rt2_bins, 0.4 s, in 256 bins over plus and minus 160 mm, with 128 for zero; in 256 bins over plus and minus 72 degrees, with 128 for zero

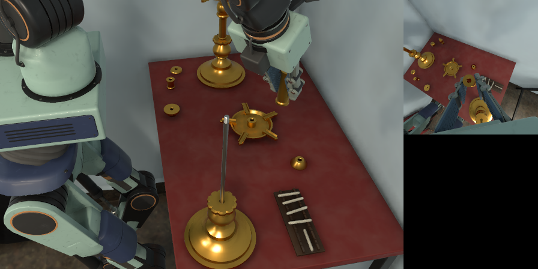R 425 -140 1039, 38 31 -87, 65 -76 1, 24. Base. Camera 193 -650 1466, 12 69 -71, 99 -17 0

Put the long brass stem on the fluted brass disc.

0 81 93 173 128 127 121 238 128 128 128
